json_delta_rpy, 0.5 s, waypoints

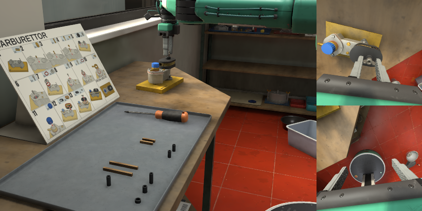R 487 -118 258, 0 0 -100, 0 -100 0, 110. L 743 30 133, 1 0 -100, 20 -98 0, 30. Base. Camera -62 1171 404, 56 -75 -34, -80 -60 1

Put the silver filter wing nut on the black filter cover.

{"right": {"position": {"x": -0.2, "y": 0.3, "z": 0.4}, "rotation": {"roll": -0.1, "pitch": 0.0, "yaw": 0.0}}, "left": {"position": {"x": -1.3, "y": 0.4, "z": -0.1}, "rotation": {"roll": 0.6, "pitch": 0.1, "yaw": -59.9}, "grip": 0.01}, "base": {"forward": -0.1, "left": 0.0, "turn_left": 0.0}}
